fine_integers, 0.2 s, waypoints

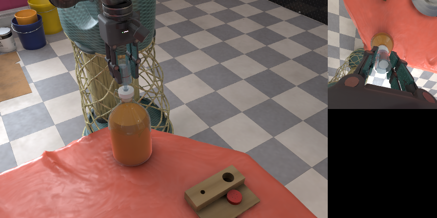R 645 -235 310, -1 -1 -100, 2 -100 1, 32. Base. Camera 1236 -464 723, -65 38 -65, 51 86 0
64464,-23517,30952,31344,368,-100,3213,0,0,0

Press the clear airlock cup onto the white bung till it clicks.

64482,-23545,31124,31342,162,-87,2110,-6,0,-1
